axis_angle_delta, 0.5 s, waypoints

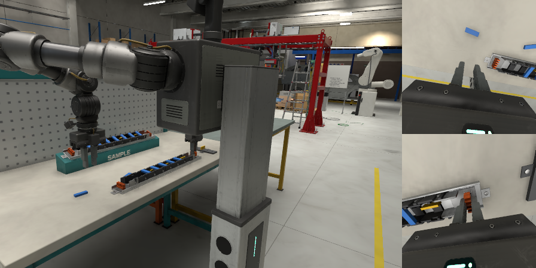R 401 -324 36, 0 0 -100, 11 -99 0, 12. L 353 300 145, 0 0 -100, 11 -99 0, 22. Base. Camera -505 712 476, 62 -75 -23, -76 -64 4

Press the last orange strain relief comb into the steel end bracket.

right position: 0.0 -0.1 -0.8; rotation: 0.00 0.02 1.00 0.3; gripper: 0.0
left position: 0.0 0.0 0.0
base: 0.0 0.0 0.0
